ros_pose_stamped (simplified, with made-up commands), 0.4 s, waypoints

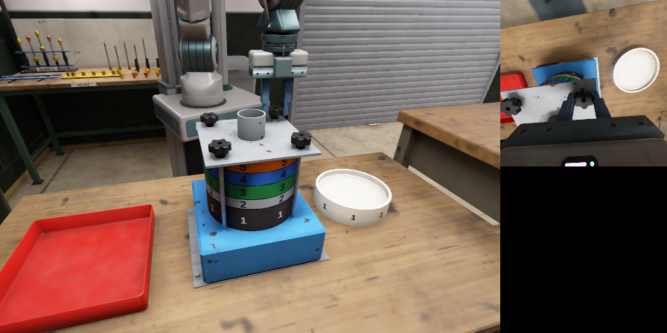R 495 -23 275, 0 0 -100, 38 92 0, 33. Base. Camera 942 -386 461, -72 48 -50, 55 83 1
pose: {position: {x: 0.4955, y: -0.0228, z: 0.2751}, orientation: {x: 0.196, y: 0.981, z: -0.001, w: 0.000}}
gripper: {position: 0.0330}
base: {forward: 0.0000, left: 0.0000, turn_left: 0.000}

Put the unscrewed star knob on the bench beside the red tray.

pose: {position: {x: 0.4958, y: -0.0223, z: 0.2789}, orientation: {x: 0.152, y: 0.988, z: -0.002, w: 0.000}}
gripper: {position: 0.0232}
